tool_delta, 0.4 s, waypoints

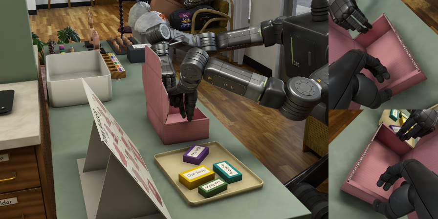R 1 546 1441, -1 100 5, 22 5 -97, 25, tips 15 27 124, 24 66 126, 6 67 125, -10 40 67, -21 39 59. L 61 544 1225, 2 100 -5, 32 -5 -95, 17, tips 14 -29 124, 23 -62 125, 7 -62 125, -10 -42 60, -21 -40 55. Base. Camera 636, -1 39 92, 100 3 0

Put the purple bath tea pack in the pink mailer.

R501486463486497517500t500500501i500500500m500500500r500500500l500500500 L503526486500497479553t502528500i501470500m500471501r500501505l500500504 B500500500
